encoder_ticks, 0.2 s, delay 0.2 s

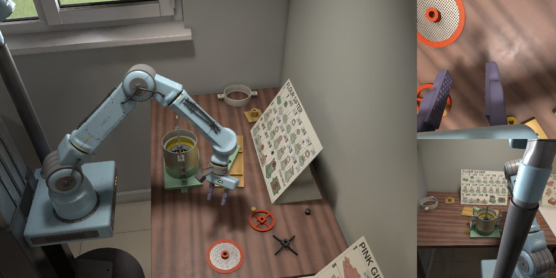R joints -17 44 -28 97 -29 68 -76, 541 -102 132, -29 -43 -85, -83 55 1, 40. Torso joints 515. Camera 468 -950 1153, 6 74 -67, 99 -12 -4
1858,2544,1727,3157,1717,2825,1188,40,515

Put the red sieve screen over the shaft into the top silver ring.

1985,2660,1700,3036,1750,2872,1160,40,515
